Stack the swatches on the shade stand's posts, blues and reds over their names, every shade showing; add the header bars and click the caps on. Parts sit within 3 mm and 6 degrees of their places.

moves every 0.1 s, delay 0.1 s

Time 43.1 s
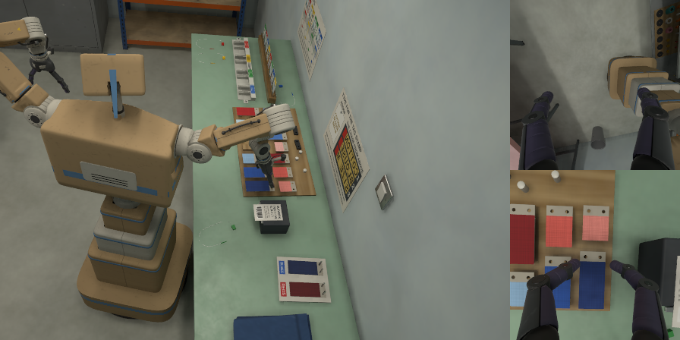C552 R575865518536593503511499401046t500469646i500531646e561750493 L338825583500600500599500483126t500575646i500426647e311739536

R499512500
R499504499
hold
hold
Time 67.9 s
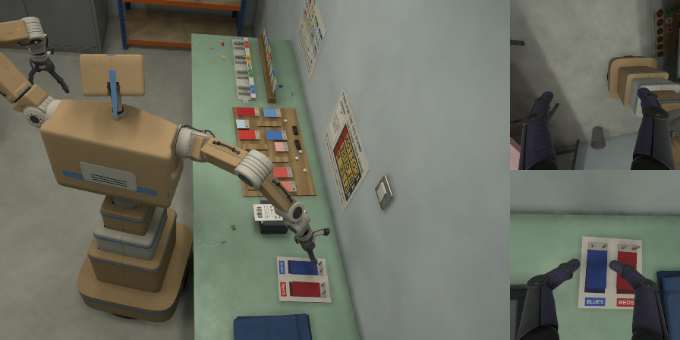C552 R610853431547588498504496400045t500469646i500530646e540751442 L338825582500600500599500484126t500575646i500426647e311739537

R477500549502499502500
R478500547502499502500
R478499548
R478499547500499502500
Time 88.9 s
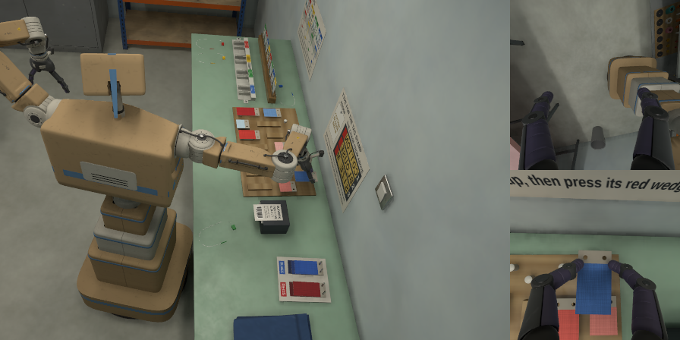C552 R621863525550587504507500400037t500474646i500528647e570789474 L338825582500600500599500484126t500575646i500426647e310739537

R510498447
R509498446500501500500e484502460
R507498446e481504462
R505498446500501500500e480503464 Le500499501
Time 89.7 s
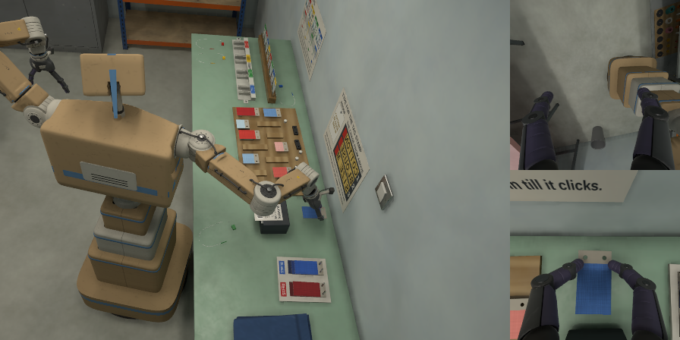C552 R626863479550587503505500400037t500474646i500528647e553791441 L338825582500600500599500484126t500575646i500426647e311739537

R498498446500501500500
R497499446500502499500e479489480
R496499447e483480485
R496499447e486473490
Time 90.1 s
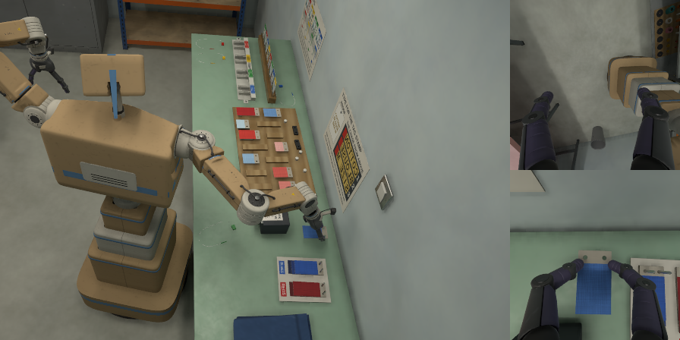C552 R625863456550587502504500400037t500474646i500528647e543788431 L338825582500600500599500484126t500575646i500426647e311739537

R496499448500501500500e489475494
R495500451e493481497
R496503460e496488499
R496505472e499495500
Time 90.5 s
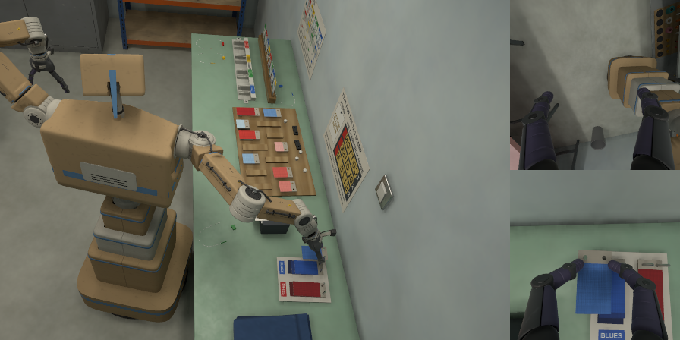C552 R622864433550587501502500400037t500475646i500528647e538778429 L338824582500600500599500484126t500575646i500426647e311739537

R496506482e500499500
R497505491e500501500
Re501501500
hold
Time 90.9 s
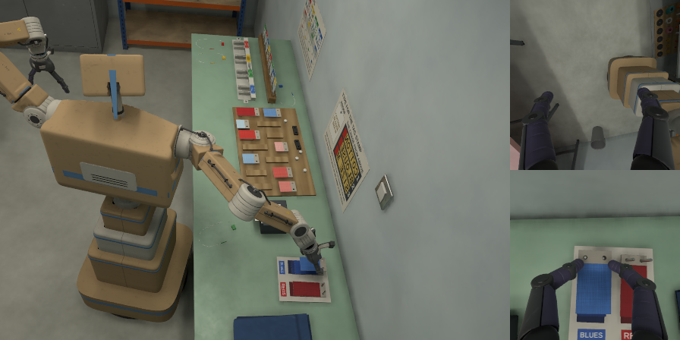C552 R620867425550587501502500400037t500475646i500528647e538777429 L338825582500600500599500484126t500575646i500426647e311739537

hold
hold
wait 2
R500499501
R500499502
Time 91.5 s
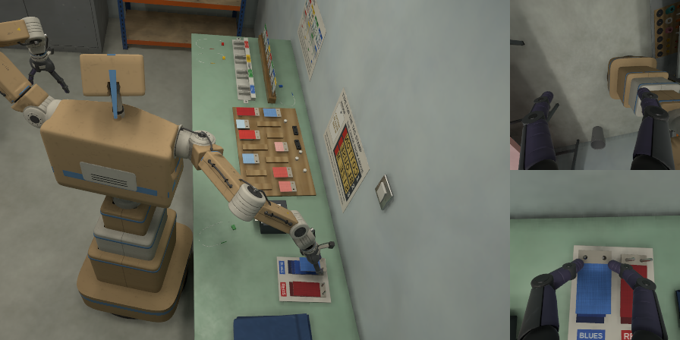C552 R620867425550587501502500400037t500475646i500528647e538777429 L338825582500600500599500484126t500575646i500426647e311739537

hold
R499498500
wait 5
R499499500
R499501500
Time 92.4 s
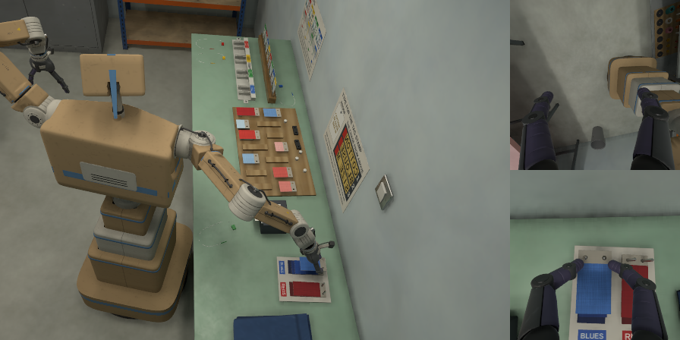C552 R621867425550587501502500400037t500475646i500528647e538777429 L338824582500600500599500484126t500575646i500426647e311739537

R500503500e503499503
R500503500e505498504
R499504500
R499504500
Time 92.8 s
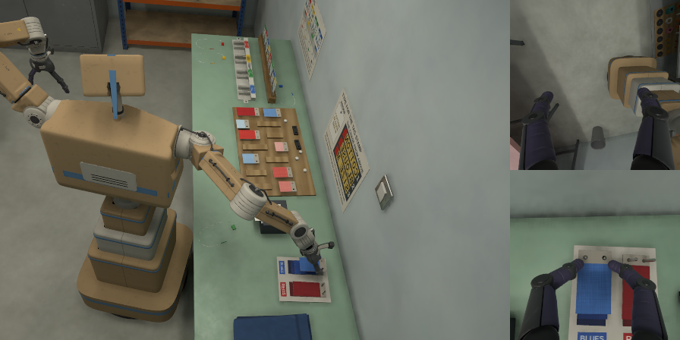C552 R621868425550587501502500400037t500475646i500528647e539776430 L338825582500600500599500484126t500575646i500426647e311739537

R499505500
R499504500
R499504500e503501502
R499504499e504500503
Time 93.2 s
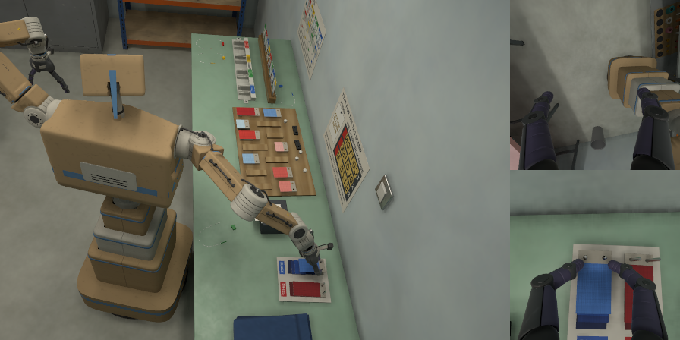C552 R621871425550587501502500400037t500475646i500528647e539778430 L338824582500600500599500484126t500575646i500426647e311739537

R500504500
R500504500
R499504500
R499504500
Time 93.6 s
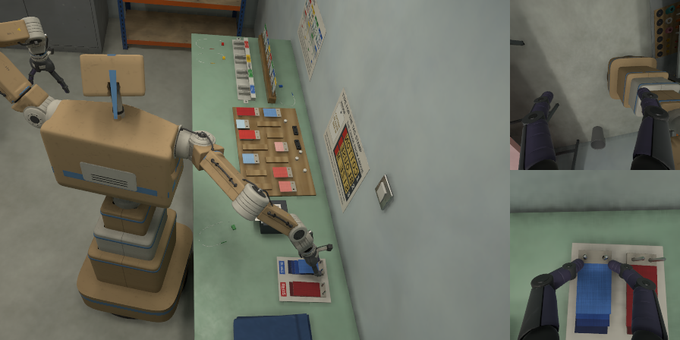C552 R621873425550587501502500400037t500475646i500528647e541779430 L338825582500600500599500484126t500575646i500426647e311739537

R499503500e503501502
R499501500
hold
hold
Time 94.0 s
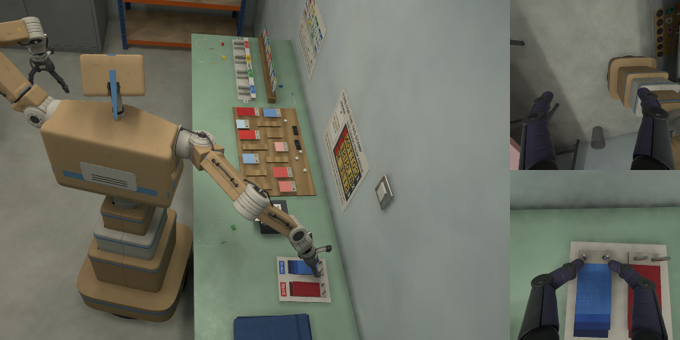C552 R621875425550587501502500400037t500475646i500528647e541779431 L338824582500600500599500484126t500575646i500426647e311739537

Rt500527489i500461482
Rt500517494i500473490
Rt500502499i500492498
Rt500495500i500502500
Rt500494500i500503499
Rt500493501i500504500
Rt500497500i500502500
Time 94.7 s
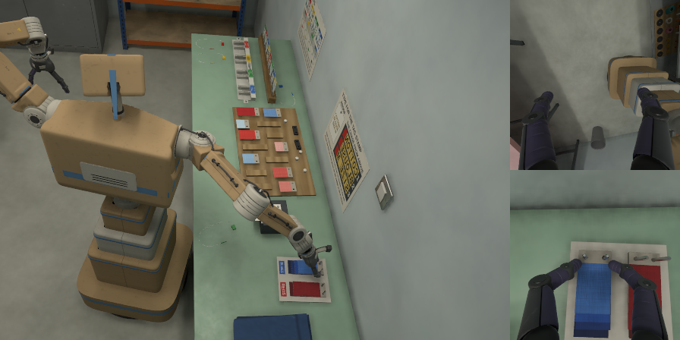C552 R621875425550587501502500400043t500470646i500529646e541779431 L338824582500600500599500484126t500575646i500426647e311739537

hold
R500497499t500501500
R500492499
R499486500e501486503
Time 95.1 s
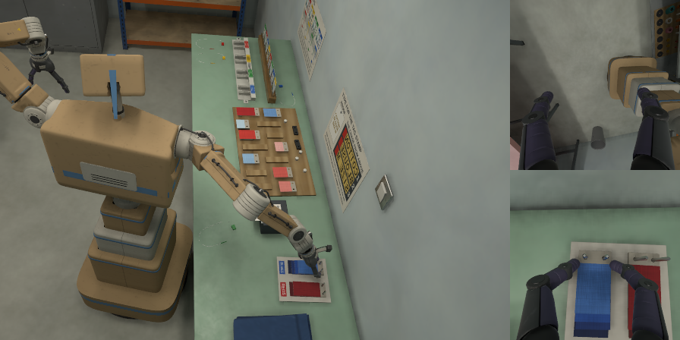C552 R621875425550587501502500400046t500469646i500531647e541779431 L338824582500600500599500484126t500575646i500426647e311739537

R499480500e500479505
R499477500
R499477500
R499482499
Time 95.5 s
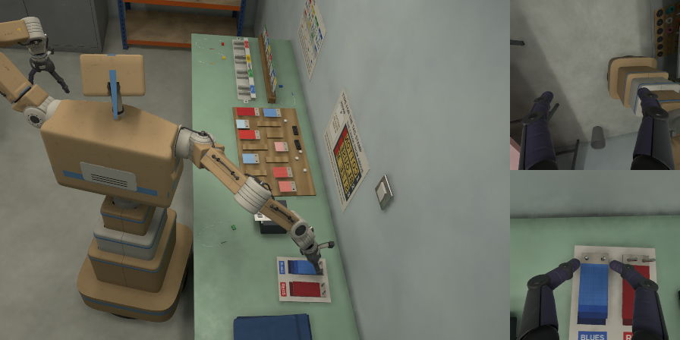C552 R621866426550587501502500400045t500469646i500531647e541772432 L338825582500600500599500484126t500575646i500426647e311739537

R499491499
hold
R500498500
hold
B502501500
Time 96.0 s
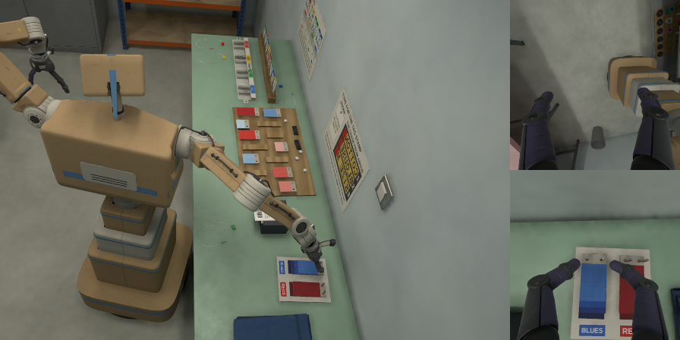C552 R621863425550587501502500400045t500469646i500531647e540769433 L338824582500600500599500484126t500575646i500426647e311739537

B510503500
B522506501
B533510501
B541512501
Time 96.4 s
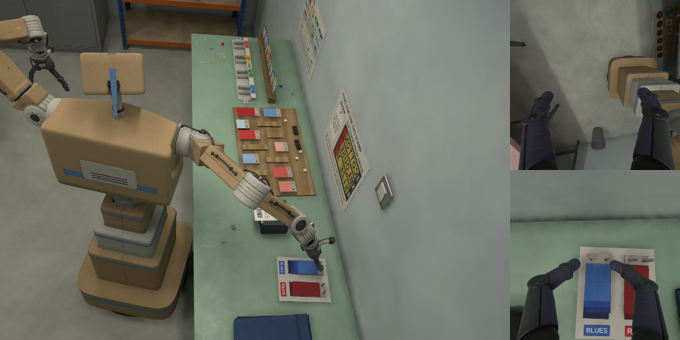C552 R620864430550587501502500400045t500469646i500531647e540769438 L338824586500600500599500484126t500575646i500426647e310739541

B543512501
B539511501
R500500497 B532510501
B522507501
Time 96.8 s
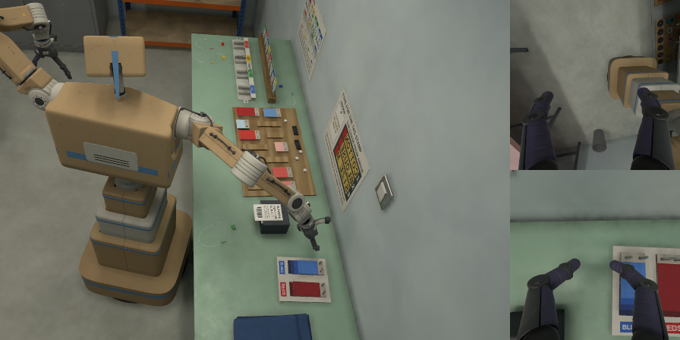C552 R618863450550587501502500400045t500469646i500531647e538769456 L335825605500600499599500484126t500575646i500426647e308739559

hold
hold
hold
hold
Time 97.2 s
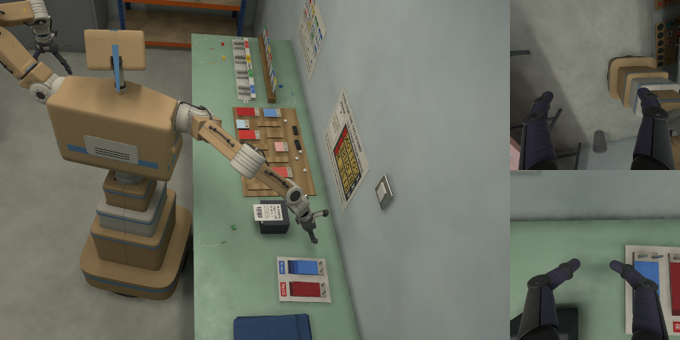C552 R617863455550587501503500400045t500469646i500531647e537769462 L334824610500600500599500484126t500575646i500426647e307739564

hold
hold
hold
hold
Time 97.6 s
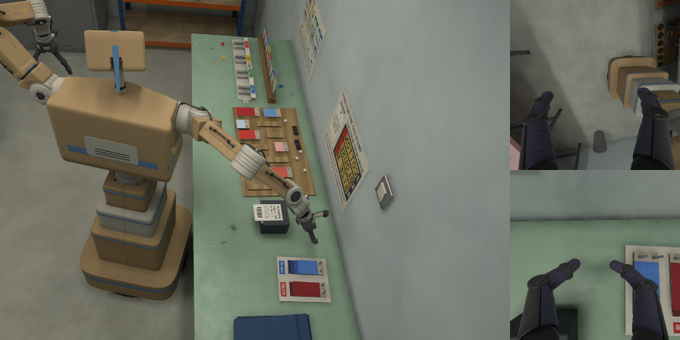C552 R617863455550587501503500400045t500469646i500531647e537769462 L334825610500600500599500484126t500575646i500426647e307739565

R499499508e502495504
R498498518e505490508
R497499529500499499500e506490509
R496499537e505491509
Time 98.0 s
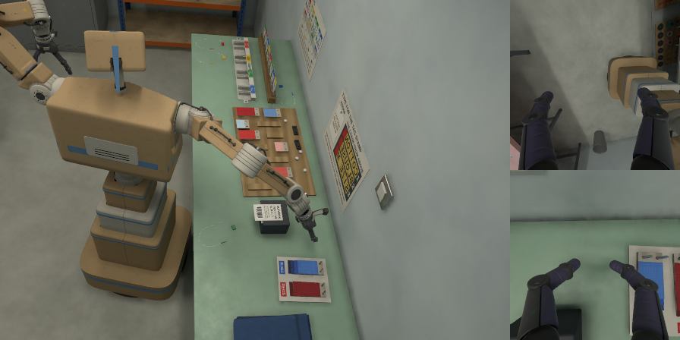C552 R617863459550587501503500400045t500469646i500531647e538767463 L334824610500600500599500484126t500575646i500426647e307739564

R495499545e507493510
R495498551500499499500
R495499554
R494499553501499499500
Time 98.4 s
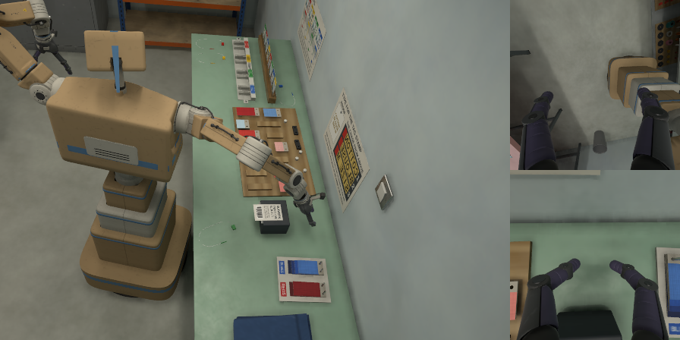C552 R617863478551586501504499400045t500469646i500531647e542763468 L334824610500600500599500484126t500575646i500426647e307739564

R494499553
R494499552501499498500e515504517
R493499553e516507518
R492498552e517508521
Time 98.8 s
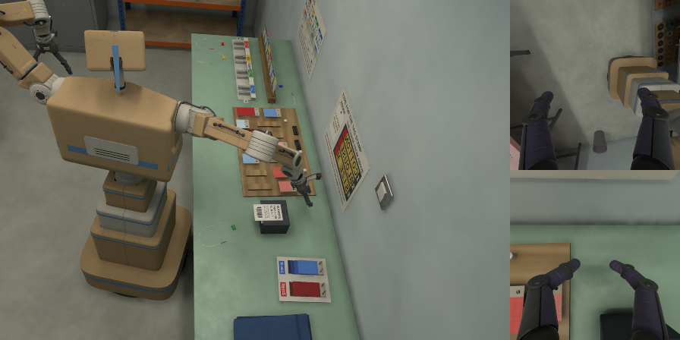C552 R616863501553585503505500400045t500469646i500531647e548763475 L334825610500600500599500484126t500575646i500426647e307739564

R491499552500499499500e518510524
R491499551e518513526
R491498551500499498500e518516528
R490498552e518520531
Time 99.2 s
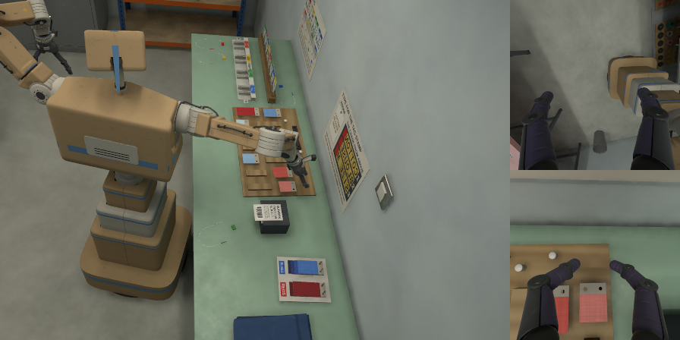C552 R614863524554584503506500400045t500469646i500531647e556767485 L334825610500600500599500484126t500575646i500426647e307739564

R489499551
R488499551500500499500
R487499551500499498500
R486499551500499498500
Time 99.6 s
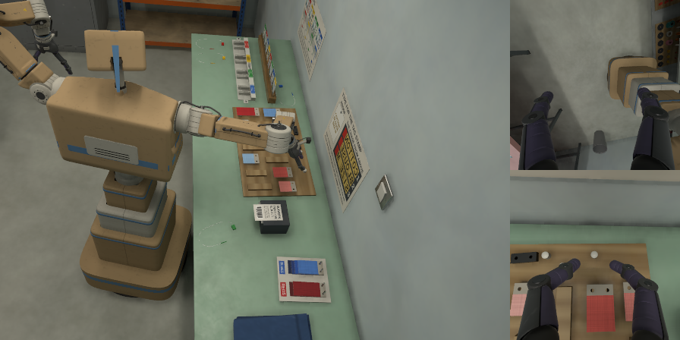C552 R610863547555583504507500400045t500469646i500531647e564777499 L334825610500600500599500484126t500575646i500426647e307739564

R486499550
R485499550500500499500
R487500540500499498500e498521541
R489499532e497505535
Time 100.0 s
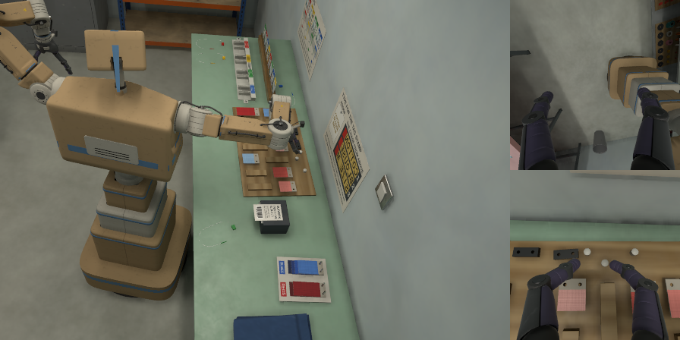C552 R606863570556583505508500400045t500469646i500531647e568791517 L334825610500600500599500484126t500575646i500426647e307739564

R490497530e496496534
R489497533501500498500e493496537
R486497542e488497545
R482498548500499499500e483495551
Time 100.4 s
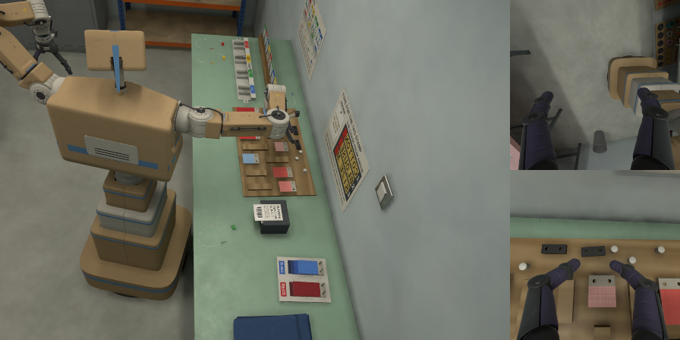C552 R602863585558581505509500400045t500469646i500531647e566791532 L334825610500600500599500484126t500575646i500426647e307739564

R481499550500499499500e478493552
R481499549501499498500e471491552
R481498549e467493550
R480499549501499498500
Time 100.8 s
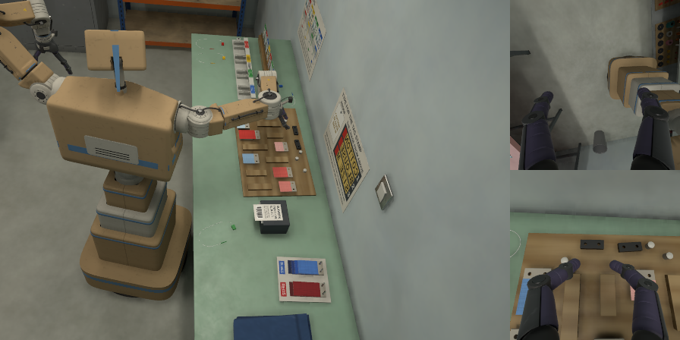C552 R596864607559580506510500400045t500469646i500531647e558788554 L334824610500600500599500484126t500575646i500426647e307739564

R480504547
R482510542500499499500
R486516531501498499500
R490518517
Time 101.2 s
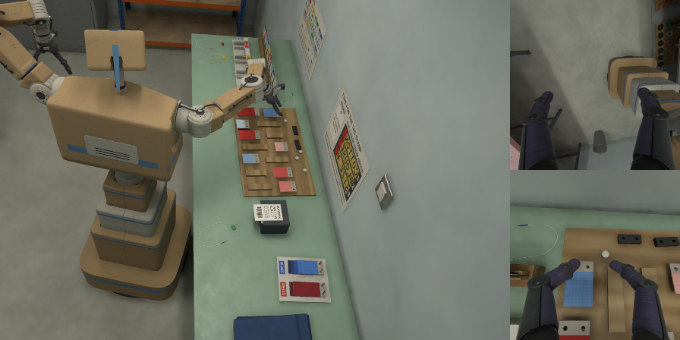C552 R589865628561579506510499401045t500469646i500531647e541791574 L334825610500600500599500484126t500575646i500426647e307739564

R494516506
R497511500
hold
R500501498500500500500
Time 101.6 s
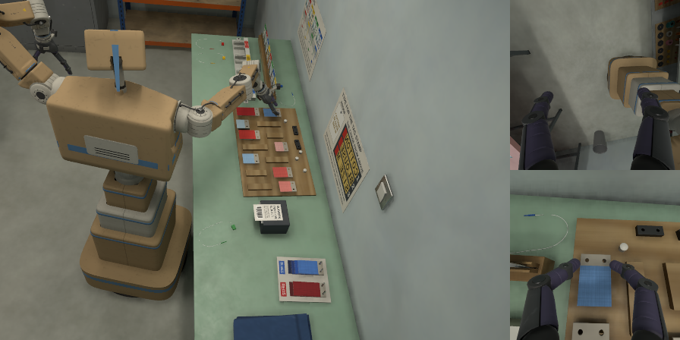C552 R586872634561579507512500401045t500469646i500531647e533797580 L334825610500600500599500484126t500575646i500426647e306739564

hold
hold
hold
hold
R500498497
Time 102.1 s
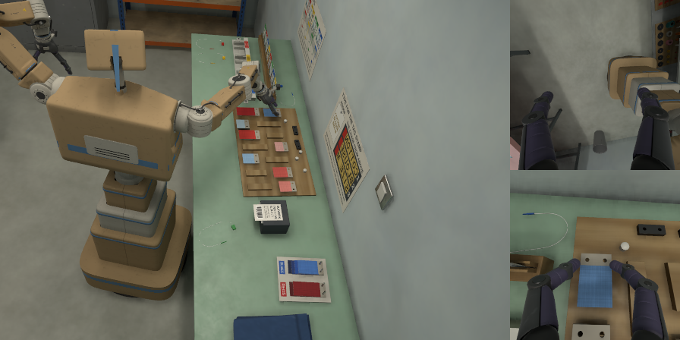C552 R586872634561579507512500401045t500469646i500531647e533797580 L334825610500600500599500484126t500575646i500426647e306739564

R499498496
hold
R500499497
hold
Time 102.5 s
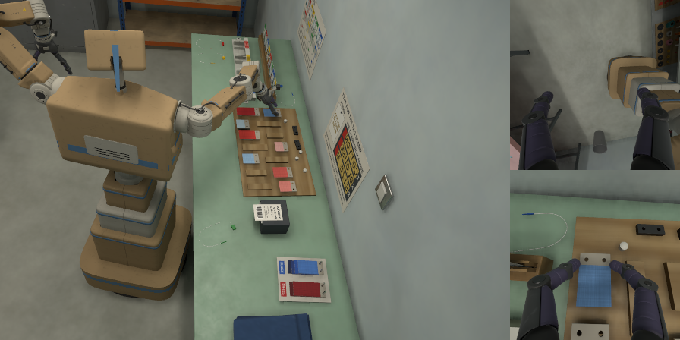C552 R586872633561579507512500401045t500469646i500531647e534797579 L334825610500600500599500484126t500575646i500426647e307739564

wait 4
R500502497
R500505497
R500505497
R499503498
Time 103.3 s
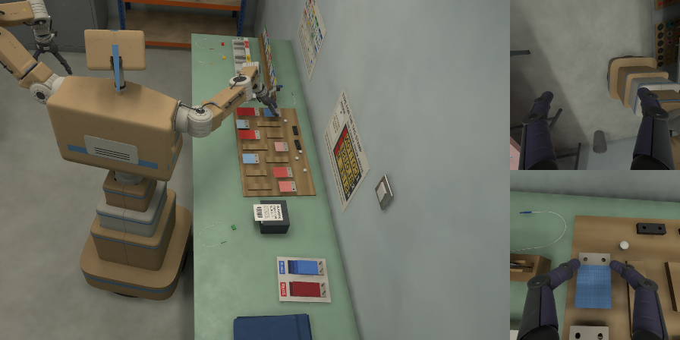C552 R586874633561579507512500401045t500469646i500531647e533798579 L334825610500600500599500484126t500575646i500426647e307739564

hold
hold
hold
Rt500505500i500495500
hold
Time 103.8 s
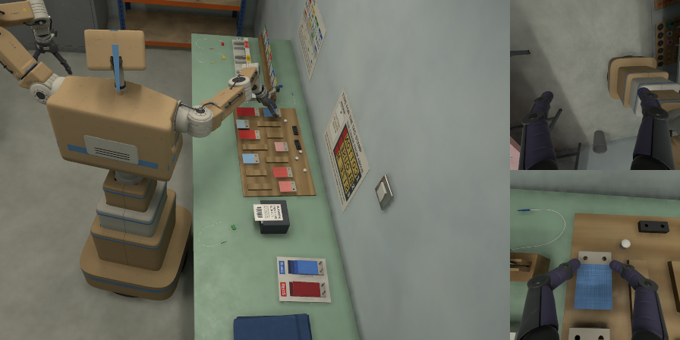C552 R586875633561579507512500401045t500469646i500531647e533799580 L334825610500600500599500484126t500575646i500426647e307739564

Rt500505500i500495500
Rt500505500i500501500
Rt500505498i500493498
Rt500516495i500477492
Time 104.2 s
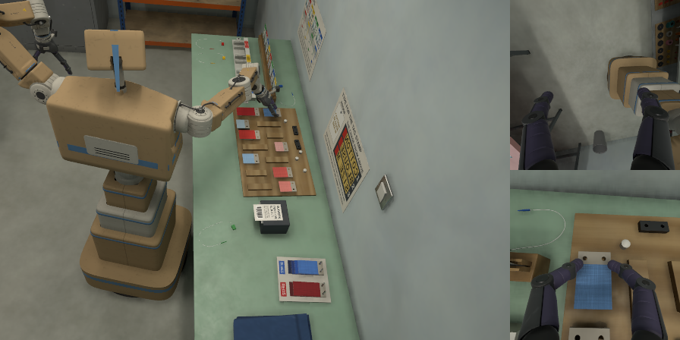C552 R586875633561579507512500401037t500474646i500528647e533799580 L334825610500600500599500484126t500575646i500426647e307739564

Rt500524489i500462483
Rt500528488i500458480
R500496497
R500491497
R500484498
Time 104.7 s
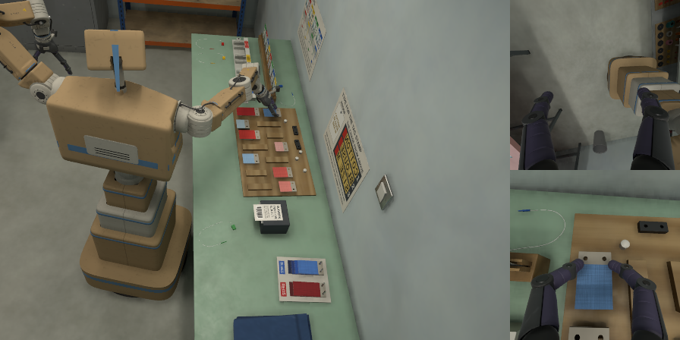C552 R586874633561579507512500401037t500475646i500528647e533798579 L334825610500600500599500484126t500575646i500426647e307739564

R500478498
R499476498
R500478498
R500484498
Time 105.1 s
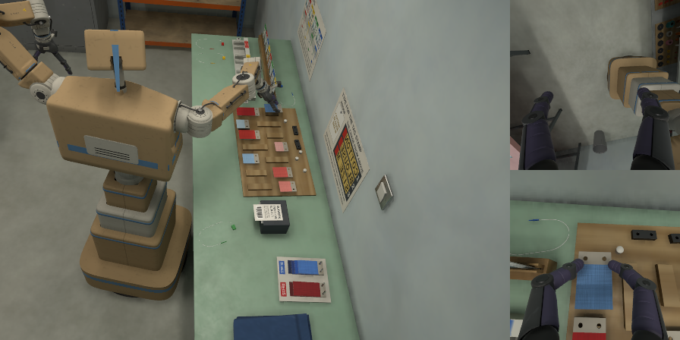C552 R586866633561579508512500401037t500475646i500528647e536793578 L334825610500600500599500484126t500575646i500426647e307739564

hold
hold
hold
B498499499
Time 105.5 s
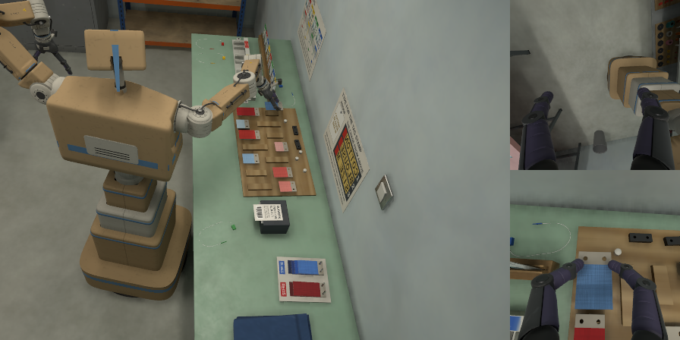C552 R587863633561579507512500401037t500475646i500528647e537791578 L334825610500600500599500484126t500575646i500426647e307739564

B493498498
B490497498
B493498499
hold
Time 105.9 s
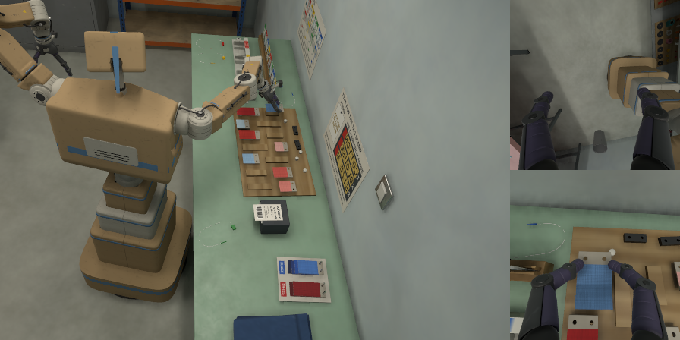C552 R587863629561579507511500401037t500475646i500528647e537791575 L335825607500600500599500484126t500575646i500426647e307739561

hold
hold
hold
hold
